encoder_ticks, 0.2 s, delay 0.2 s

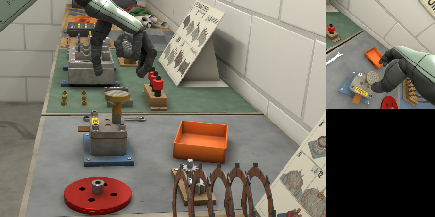R joints -21 6 125 3 -94 -4, 518 204 199, 0 0 -100, 89 45 0, 74, tips 20 9 149, 30 103 150, 8 103 150, -13 48 80. Torso joints 771. Camera 911 -761 452, -27 91 -31, 95 30 5
1804,2114,3470,2083,978,2000,74,20,9,149,30,103,150,8,103,150,-13,48,80,771

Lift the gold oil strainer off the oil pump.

1807,2068,3429,2085,1066,1993,75,20,9,149,30,103,150,8,103,150,-14,48,80,771
